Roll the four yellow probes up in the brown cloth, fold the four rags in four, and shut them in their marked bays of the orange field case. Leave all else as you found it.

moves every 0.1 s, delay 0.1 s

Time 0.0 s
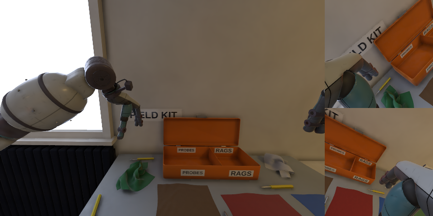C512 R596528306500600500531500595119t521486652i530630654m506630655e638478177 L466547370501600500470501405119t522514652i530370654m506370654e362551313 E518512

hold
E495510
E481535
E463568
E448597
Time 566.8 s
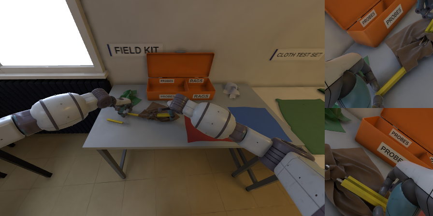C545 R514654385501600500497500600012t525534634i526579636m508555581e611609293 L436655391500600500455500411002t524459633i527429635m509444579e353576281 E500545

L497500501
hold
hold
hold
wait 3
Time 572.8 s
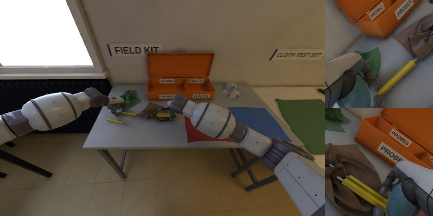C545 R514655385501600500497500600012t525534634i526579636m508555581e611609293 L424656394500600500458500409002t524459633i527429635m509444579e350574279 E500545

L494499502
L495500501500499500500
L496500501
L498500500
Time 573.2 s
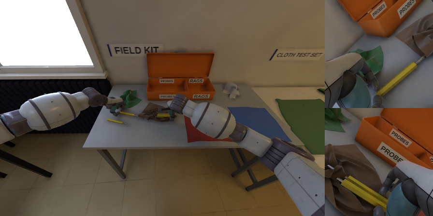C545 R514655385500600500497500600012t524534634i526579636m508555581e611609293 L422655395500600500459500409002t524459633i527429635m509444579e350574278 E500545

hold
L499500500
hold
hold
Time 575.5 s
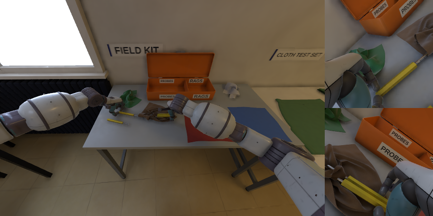C545 R514655385500600500497500600012t524534634i526579636m508555581e611609293 L420655395500600500460500408002t524459633i527429635m509444579e349574277 E500545

L494500500501498500500
L494500500
L494499501500499500500
L493500501500499500500
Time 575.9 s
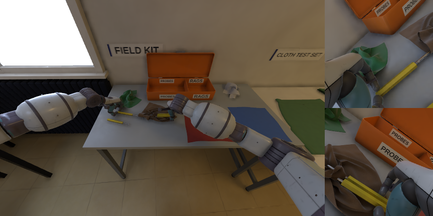C545 R514655385500600500497500600012t524534634i526579636m508555581e611609293 L418655395500600501462501408002t524459633i527429635m509444579e348574276 E500545

L494500500500498500500
L494500500
L494500500500499500500
L494500500500499500500
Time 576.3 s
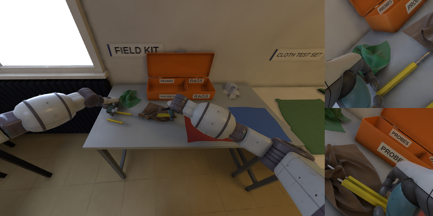C545 R514655385500600500497500600012t524534634i526579636m508555581e611609293 L415655395500600501463501407002t524459633i527429635m509444579e348573275 E500545

L494500499500498500500
L494500500
L494500500500499500500
L494500500500499500500
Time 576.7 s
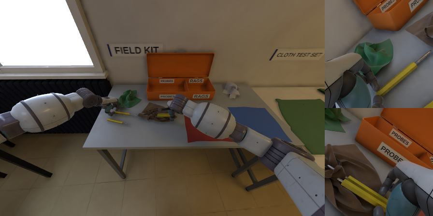C545 R514655385500600500497500600012t524534634i526579636m508555581e611609293 L412655395500600501465501406002t524459633i527429635m509444579e347573274 E500545

L494500499500498500500
L494500499
L494500500500499500500
L494500500500499500500
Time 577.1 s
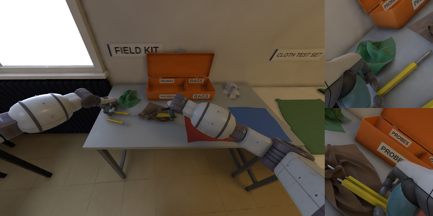C545 R514655385500600500497500600012t524534634i526579636m508555581e611609293 L410655395500600501467501406002t524459633i527429635m509444579e346573273 E500545

L494500499500498500500
L494500499
L494500499500498500500
L494501499
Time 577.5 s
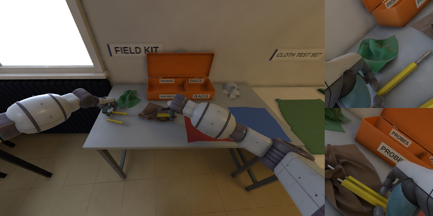C545 R514655385500600500497500600012t524534634i526579636m508555581e611609293 L408655395500600501469501405002t524459633i527429635m509444579e346573272 E500545

L494501499500498500500e498496499
L494500499
L495499499
L496500499500499500500
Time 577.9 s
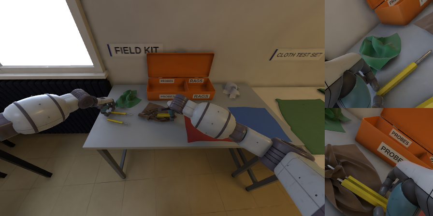C545 R514655385500600500497500600012t524534634i526579636m508555581e611609293 L405656394500600501471501404002t524459633i527429635m509444579e345571271 E500545

L497500499
hold
hold
hold
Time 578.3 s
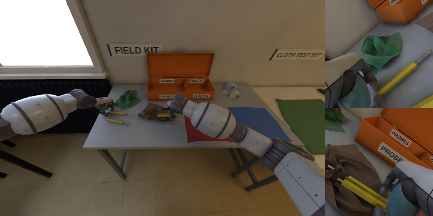C545 R514655385500600500497500600012t524534634i526579636m508555581e611609293 L404656394500600501472501404002t524459633i527429635m509444579e344571271 E500545

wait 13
Lt500498499i500502499
Lt500501500i500499500
hold
Lt500501500i500499500
Lt500501500i500499500
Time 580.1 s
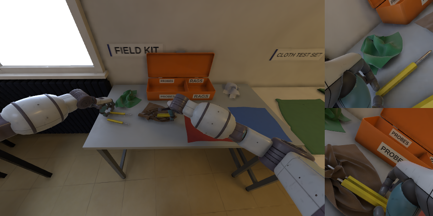C545 R514655385500600500497500600012t524534634i526579636m508555581e611609293 L404656394500600501472501404003t524460633i527428635m509444579e344571271 E500545

Lt500503500i500497500m500500501
Lt500506500i499492500m500501506
Lt500507500i498490500m500502509
Li499493500m500502509
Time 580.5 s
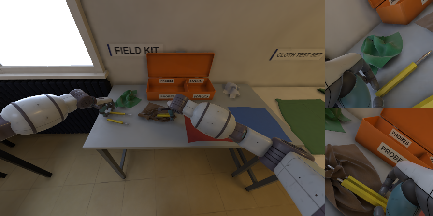C545 R514655385500600500497500600012t524534634i526579636m508555581e611609293 L404656394500600501472501404010t524464633i527422635m509445583e344571271 E500545

Lt500501500m500500507
Lm500499505
hold
hold
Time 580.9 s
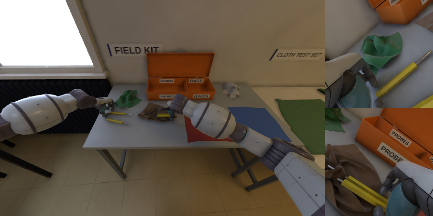C545 R514655385500600500497500600012t524534634i526579636m508555581e611609293 L404656394500600501472501404014t524466633i526417635m509446592e344571271 E500545

hold
L501496500
L502490500499500500500
L505482500
L509477500499499500500t500502500i499498500
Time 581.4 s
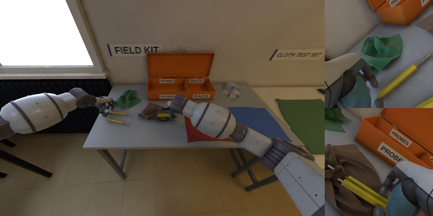C545 R514655385500600500497500600012t524534634i526579636m508555581e611609293 L405653394500600500472500404014t524466633i526417635m509445592e344571271 E500545

L519476498t500503500i499497500
L530479497500498501500t501502501i500498500
L537485495500498501500t501504501i500496500
L539488495500497500500t500502500i500498500e508501513
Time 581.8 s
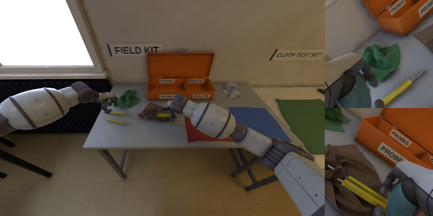C545 R514655385501600500497500600012t524534634i526579636m508555581e611609293 L414644393500600500474500403018t524469633i525415635m509445592e345569272 E500545

L540489495t500505500i499496500
L540489496500498500500t500502500i500499500
L539490495499498500500t500504500i500496500
L539490495499497500500t500501500i500499500
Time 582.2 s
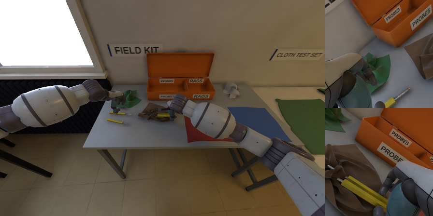C545 R514655385501600500497500600012t524534634i526579636m508555581e611609293 L430640391500600500478500403024t524473633i525411635m509445592e348570278 E500545

L540490495500497500500t500504502i499496502e514504518
L539491495t500502500i500499500e515503519
L535491496500498500500t499504504i499496504
L529492496t499502502i500499501
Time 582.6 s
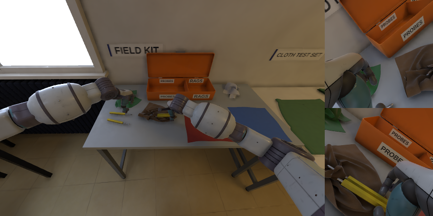C545 R514655385501600500497500600012t524534634i526579636m508555581e611609293 L446636389500600500481500402029t524476634i525408636m509445592e354572285 E500545

L522494497500499500500t496504506i498496505
L514496498t498504506i498496506
L507498499t497503505
Lt500501502
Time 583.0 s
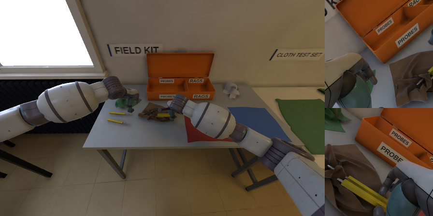C545 R514655385501600500497500600012t524534634i526579636m508555581e611609293 L454634388500600500482500402037t521481641i523402643m509445592e358574289 E500545

L500500500
Lt502501500
Lt501501501
hold
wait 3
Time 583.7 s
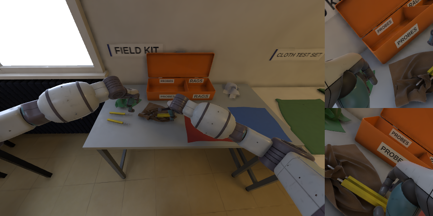C545 R514655385500600500497500600012t524534634i526579636m508555581e611609293 L454634388500600500482500402038t522482644i522402645m509445592e358574290 E500545

Lt500501501i500498502m500500502
Lt501508505i501490507m499498516
Lt501518509i504479510m498481543
Lt498525507i505475506m497444555
Lt496521502i506486502m498431540
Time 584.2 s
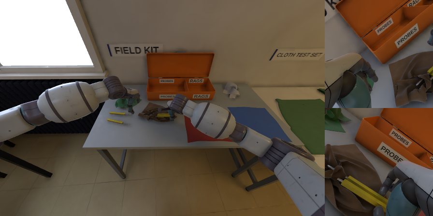C545 R514655385500600500497500600012t524534634i526579636m508555581e611609293 L454634388500600500482500402066t523496651i525383654m507436627e358574290 E500545

Lt502511500i504493499m499448515
Lt501506499i502496499m500478501
Lm500492500
hold
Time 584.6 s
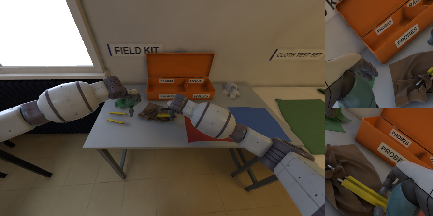C545 R514655385500600500497500600012t524534634i526579636m508555581e611609293 L454634388500600500482500402119t522513652i529371654m505373654e358574290 E500545

Lt499497501i500503501m500501500
L501501500500499500500t499499501i500501501m501500500
L503503500t500497501i500503501m500502500
L506505500500498500500
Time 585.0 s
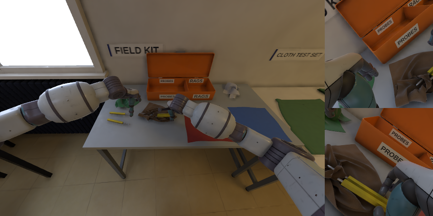C545 R514655385500600500497500600012t524534634i526579636m508555581e611609293 L454634388500600500483500401119t521512652i529371654m506371655e358574290 E500545

L507506501500497500500t500501500i501501500m500501500
L509508501500496500500t500498501i501502500m500503500
L511510500500496501500i500498500m500501500
L512511500500496501500t500490502i499500500m500503500
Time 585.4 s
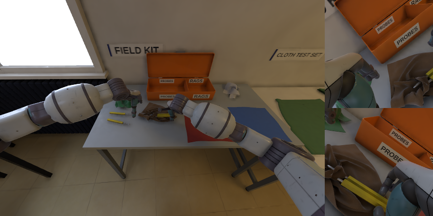C545 R514655385501600500497500600012t524534634i526579636m508555581e611609293 L457637388500600499487499401114t522511653i530379656m506374655e361577291 E500545

L512511500501496500500t500498500i500496498
L511511500501495500500t500498499i500501499m500505500e509507507
L511512500500495500500t500498499i501504499m500506500
L511511501500496500500t500496500i500508500m500508500
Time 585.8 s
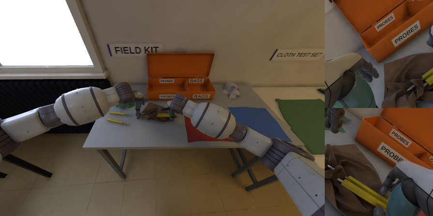C545 R514655385501600500497500600012t524534634i526579636m508555581e611609293 L463641388500600500495500400105t522504653i530379655m506379654e366580295 E500545

L510512501500497500500t500494500i500505500
L509512500501497500500t500495500i500505500m500505500
L509513500501497500500t500495500i500504500m500505500
L506513500500497501500t499495500i500505500m500505500
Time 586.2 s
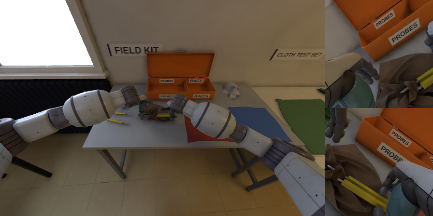C545 R514654385501600500497500600012t524534634i526579636m508555581e611609293 L466646388500600500499500400092t522498653i530386655m506386654e369583296 E500545

L503512500t499495500i500505500m500505500
L501509500t500498500i500501500m500501500
L500506500t500491500i500505500m500503500
L500503500t500498500i500502500m500501500
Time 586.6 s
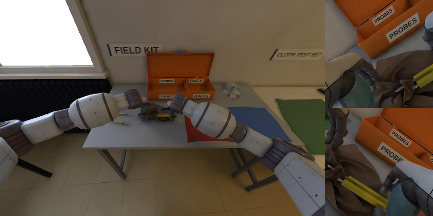C545 R514654385500600500497500600012t524534634i526579636m508555581e611609293 L467650388499600500501500400083t521494653i530390655m506390655e371586297 E500545

Lt500494500i500505500m500503500
Lt500503500i500499500m500501500
Lm500499500
Lt500503500m500499500
hold
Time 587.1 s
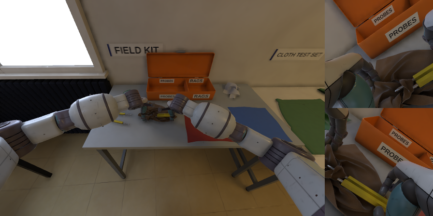C545 R514654385500600500497500600012t524534634i526579636m508555581e611609293 L467651388499600500501500400078t521491653i530393655m506392655e371587297 E500545

L499501500
L499503499
L500504499500500499500
L500503500
L500504500
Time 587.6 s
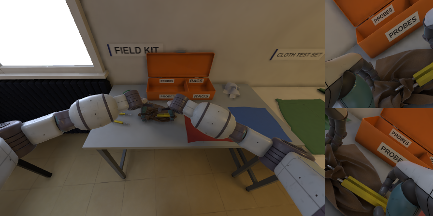C545 R514654385500600500497500600012t524534634i526579636m508555581e611609293 L467651388500600500501500400080t521492653i530392655m506392654e371587296 E500545

L500500500500500500500
hold
hold
hold
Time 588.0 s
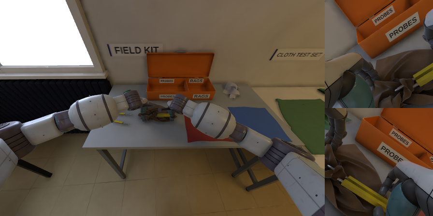C545 R514655385500600500497500600012t524534634i526579636m508555581e611609293 L467651388500600501501501400080t521492653i530392655m506391654e371587296 E500545

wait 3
L500501500
L500502500
hold
hold
Lt500499500i500501500m500501500
hold
Lt500492500i500505500m500503500
L500502500t500498500i500502500m500502500
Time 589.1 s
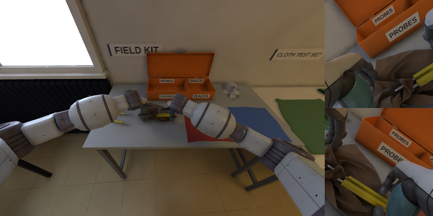C545 R514654385500600500497500600012t524534634i526579636m508555581e611609293 L467651388500600501501501400078t521491653i530393655m506392654e371587296 E500545

Lt500494500i500504500m500503500
Lt501485499i500510500m500506500
Lt502476497i500516499m500509499
L500503500t501477497i500516498m500510499
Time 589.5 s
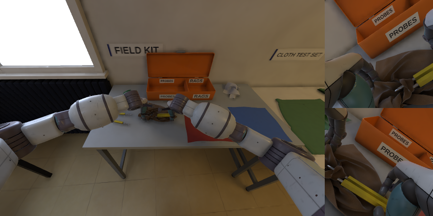C545 R514654385500600500497500600012t524534634i526579636m508555581e611609293 L467651388500600501501501400060t522479653i530401655m506398654e371587296 E500545

Li500512498m500510499
L500502499t500496500m500508500
Lt500501501i500503501m500506501
Lt500504501i500499501m500502501
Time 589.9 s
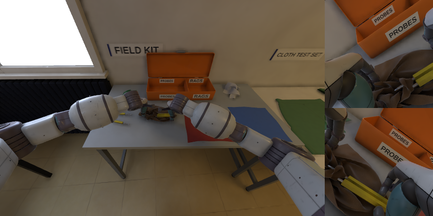C545 R514654385500600500497500600012t524534634i526579636m508555581e611609293 L467652388500600501501501400030t522462651i529415653m506410653e371587296 E500545

Lt499509502i500495501m500498501
Lt499513502i500492501m500495501
Lt499512501i500492501m500495501
Lt500511501i500494501m500496501
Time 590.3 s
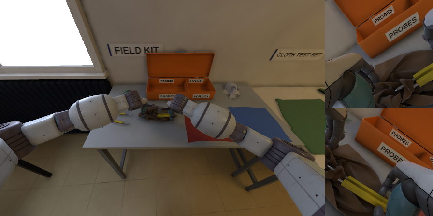C545 R514654385500600500497500600012t524534634i526579636m508555581e611609293 L467651388500600501501501400042t522472653i529409654m506408654e371587296 E500545

Lt500508500i501495500
Lt500506500m500497500
Lt500499500i500499500m500499500
Lt500496500i500501500m500501500
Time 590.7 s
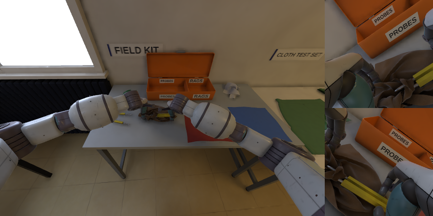C545 R514654385500600500497500600012t524534634i526579636m508555581e611609293 L467651388500600501501501400055t521481653i530405654m506406654e371587296 E500545

Lt501486499i500507500m500504500
Lt501478497i500513499m500507499
Lt502476495i499515497m500508498
L500502500t501482495i499513497m500509498
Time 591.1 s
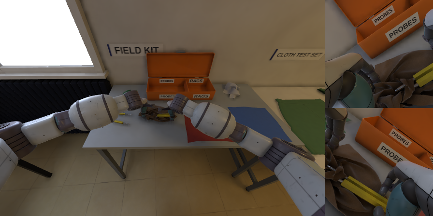C545 R514654385500600500497500600012t524534634i526579636m508555581e611609293 L467651388500600501501501400030t522464651i530414654m506411653e371587296 E500545

Lt501489497i500509498m500507499
L500501500m500505500
L500501500t500500501i500502500
L500502500t499504502i500499501m500502501
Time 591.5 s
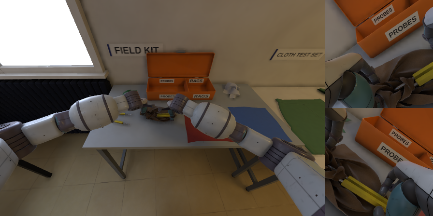C545 R514654385500600500497500600012t524534634i526579636m508555581e611609293 L467652388500600500501500400007t523450648i530425651m506420652e371588296 E500545

Lt499507503i500497502m500500501
Lt499507503m500500502
L500503500t499505502i500497502
Lt500505501i500497501m500499501
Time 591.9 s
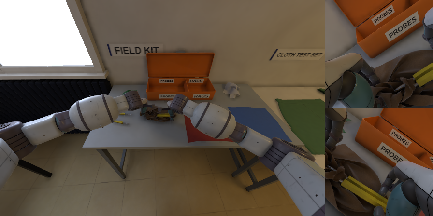C545 R514654385500600500497500600012t524534634i526579636m508555581e611609293 L467652389500600501501501400014t522457651i530423653m506422653e371588296 E500545

Lt500507502i500496502m500497501
L500503500t499508502i500494502m500496501
Lt499505502i500496501m500499501
L499503500t500501500i500499500
Lt500496500i500502500m500502500
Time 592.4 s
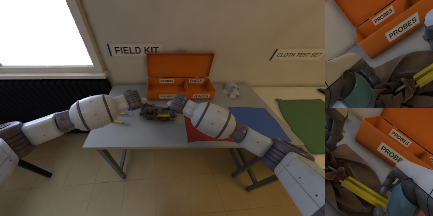C545 R514654385500600500497500600012t524534634i526579636m508555581e611609293 L468651389500600501501501400021t522462653i529421654m506419654e371588296 E500545

Lt501493498i500505499m500502499
L500502499t501492498i500505499m500502499
L500502500t501486496i500509498m500505499
Lt501484495i500511497m500506498
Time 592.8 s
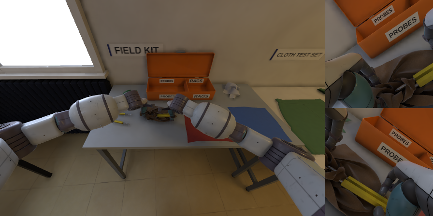C545 R514654385500600500497500600012t524534634i526579636m508555581e611609293 L467652388500600500501500400013t522456651i529425653m506422653e371588296 E500545

L500502500t501486495i500509497m500505498
Lt501488496i500509497m500504499
hold
L500502500m500503500
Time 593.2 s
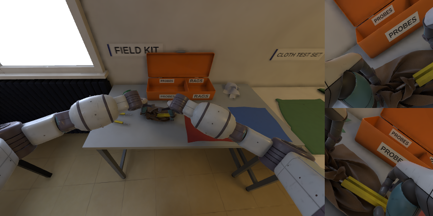C545 R514654385500600500497500600012t524534634i526579636m508555581e611609293 L467652388500600501501501400000t522449650i530429653m506428652e371588296 E500545

Lt502488496i500510497m500503499
Lm500503499
L500503500t502487496i499511497m500503499
Lt502487495m500503499
L500503500t502486495i499512496m500503499
L499502500
Lm500503500
Lt502485495
Lm500503499
Li500513495m501503498
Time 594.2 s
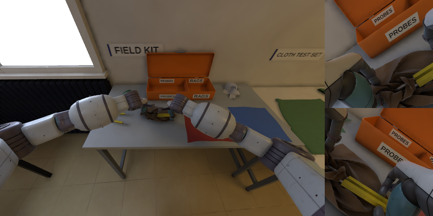C545 R514654385500600500497500600012t524534634i526579636m508555581e611609293 L467652388500600501501501400000t521448651i530429654m506431653e371588296 E500545

Lt502484494m501504498
hold
L500503500
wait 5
L500502500
R501499501 L499502500499501500500
R503498501 L499501500
R504498500 L498500500
R505498500 L497499500
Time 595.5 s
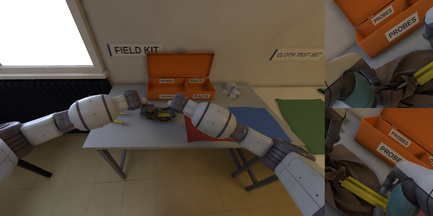C545 R515654385501600500497500600012t524534634i526579636m508555581e612609293 L467651388500600500500500400000t522448651i530429654m506431652e371587296 E500545

R505499500 L496499500
R506499500 L496499500
R506500499 L495499500
R507499500 L495499500
